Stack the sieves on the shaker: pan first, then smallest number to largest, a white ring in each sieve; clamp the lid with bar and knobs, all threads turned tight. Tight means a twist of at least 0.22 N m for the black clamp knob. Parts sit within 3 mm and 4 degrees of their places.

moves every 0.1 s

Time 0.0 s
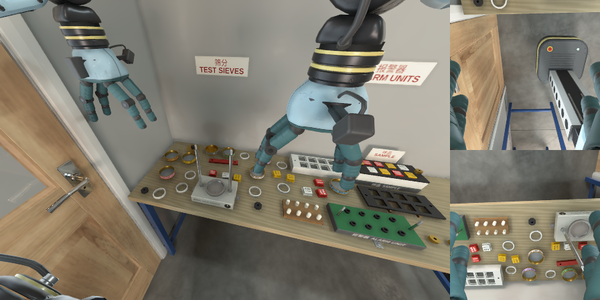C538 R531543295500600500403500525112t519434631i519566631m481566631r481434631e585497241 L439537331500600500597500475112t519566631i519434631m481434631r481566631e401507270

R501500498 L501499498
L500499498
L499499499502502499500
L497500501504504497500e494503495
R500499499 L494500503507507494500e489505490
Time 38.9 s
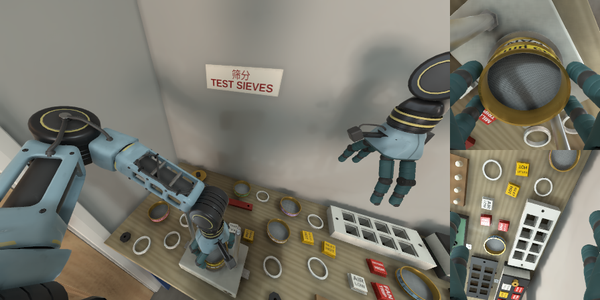C538 R584567312500600500509500600112t519434631i519566631m481566631r481434631e616534246 L492627294500600500416500445077t519546631i519453631m481453631r481546631e425539311

Lt500505500i500496500m500496500r500504500
hold
L500494499m500501500
L500485499
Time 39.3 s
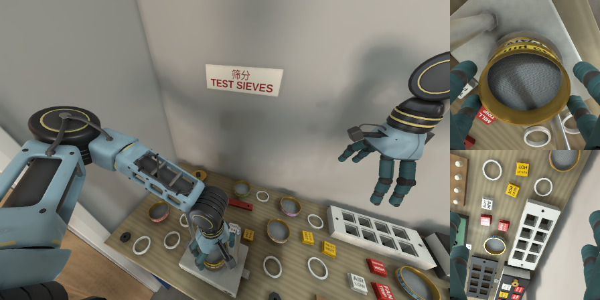C538 R584567312500600500509500600112t519434631i519566631m481566631r481434631e616534246 L492627294500600500416500445086t519551631i519449631m481449631r481551631e425539311

L499473499
L499465499
L499457499
L499451499e488479488
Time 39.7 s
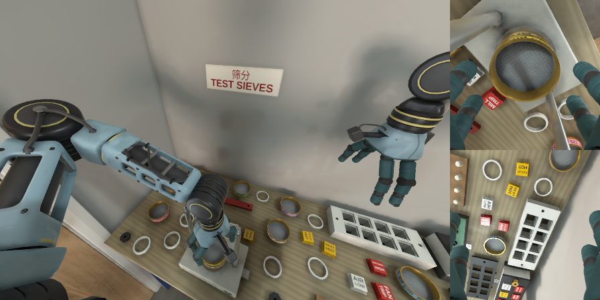C538 R584567312500600500509500600112t519434631i519566631m481566631r481434631e616534246 L492615294500600500416500445086t519551631i519449631m481449631r481551631e421534308

L499445499
L500442499
L500442499
L500443500
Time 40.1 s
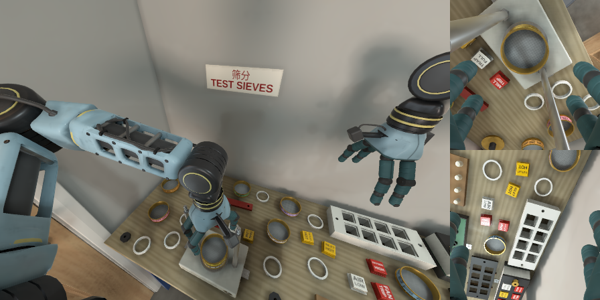C538 R584567312500600500509500600112t519434631i519566631m481566631r481434631e616534246 L492595294500600500416500445086t519551631i519449631m481449631r481551631e417527303

L499446499e495482488
L499451499e497483489
L499458499e499486491
L500466499e501490493
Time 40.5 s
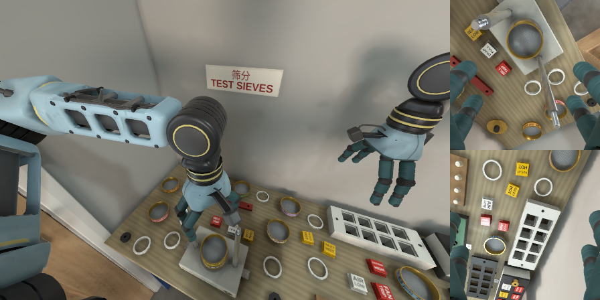C538 R584567312500600500509500600112t519434631i519566631m481566631r481434631e616534246 L491577294500600500416500445086t519551631i519449631m481449631r481551631e415522299

L500475499
hold
hold
L499499499
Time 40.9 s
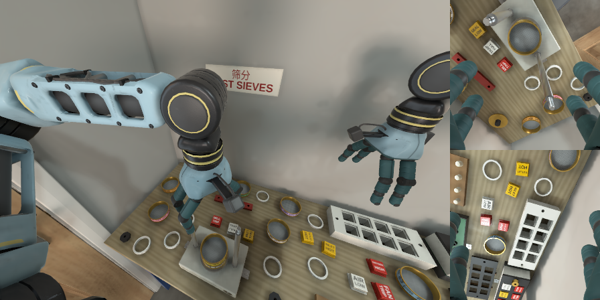C538 R584567312500600500509500600112t519434631i519566631m481566631r481434631e616534246 L492571294500600500416500445086t519551631i519449631m481449631r481551631e415519298

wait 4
L499500500
hold
hold
hold
R499499499
R499494499e499492500 L500495499e500495501
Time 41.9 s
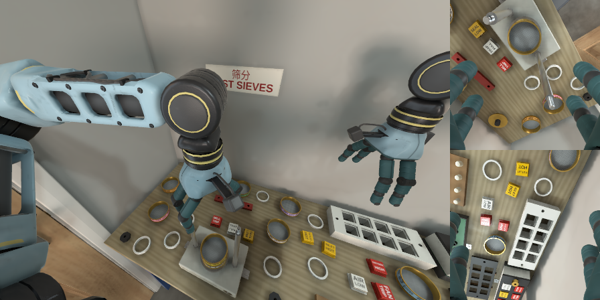C538 R584567312500600500509500600112t519434631i519566631m481566631r481434631e616534246 L491571294500600500416500445086t519551631i519449631m481449631r481551631e415519298

R499486499e499484500 L500487499e500487501
R499477499e499477501 L499478498e500479501
R499471498e499474501 L499472498e500475500
R499470498e499474502 L499470498e500474500
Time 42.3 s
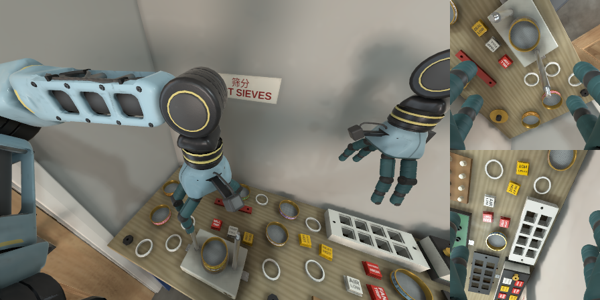C538 R584566312500600500509500600112t519434631i519566631m481566631r481434631e616534246 L492570294500600500416500445086t519551631i519449631m481449631r481551631e415521298

R499473499e499474501 L499473499e500475500
R499480499e500477501 L499480499e500477501
Le500486502
R500496499 L500496499
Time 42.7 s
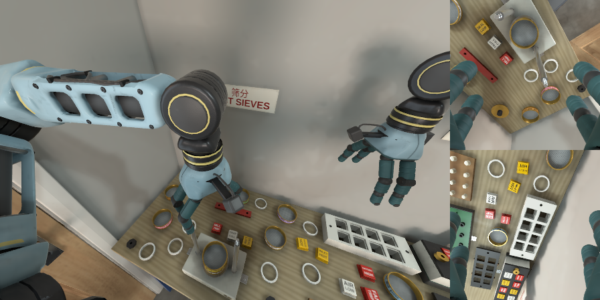C538 R584567312500600500509500600112t519434631i519566631m481566631r481434631e616534246 L491572294500600500416500445086t519551631i519449631m481449631r481551631e415520298

hold
hold
hold
hold
B499499502
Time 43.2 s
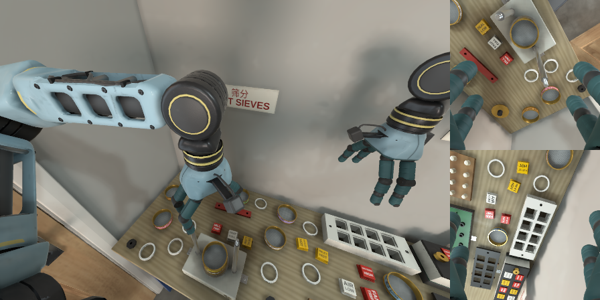C538 R584567312500600500509500600112t519434631i519566631m481566631r481434631e616533246 L492571294500600500416500445086t519551631i519449631m481449631r481551631e415520298

B493495513
B483488530
B475481544
B473480547
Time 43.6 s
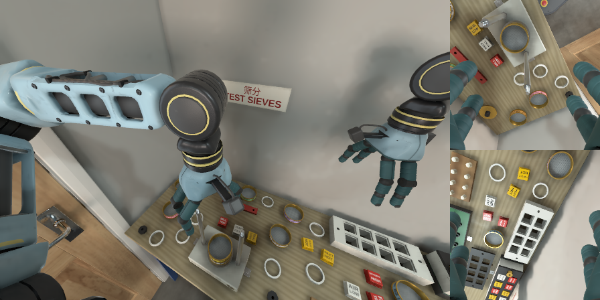C538 R584567311500600499509501600112t519434631i519566631m481566631r481434631e617533244 L492571293500600500416500445086t519551631i519449631m481449631r481551631e417519300

B477484538
B487491521
hold
hold
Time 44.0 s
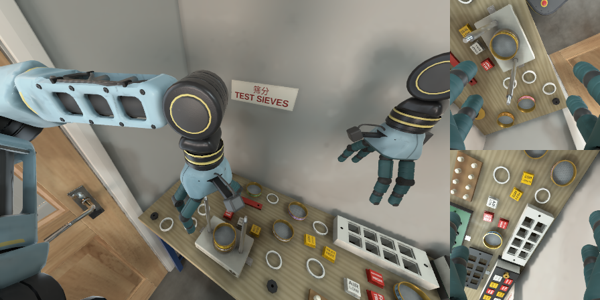C538 R584567312500600500509500600112t519434631i519566631m481566631r481434631e616534247 L492571294500600500416500445086t519551631i519449631m481449631r481551631e415520299

hold
hold
hold
hold
